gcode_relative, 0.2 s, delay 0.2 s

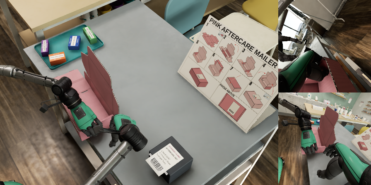R 588 -245 958, -25 25 -93, 62 78 5, 61, tips 15 9 124, 21 85 125, 4 85 125, -13 85 121, -27 88 110. L 559 -126 850, 29 -11 -95, 15 99 -7, 4, tips 15 -36 124, 21 -54 125, 4 -54 125, -12 -55 122, -27 -56 109. Base. Camera 324 -758 1895, 38 50 -78, 80 -60 0

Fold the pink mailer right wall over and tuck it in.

T1 G91 G1 X-1.0 Y-0.6 Z-0.6 A-0.3 B-0.2 C0.5 S61.1
T2 G91 G1 X0.0 Y0.0 Z0.0 A0.0 B0.0 C0.0 S0.0
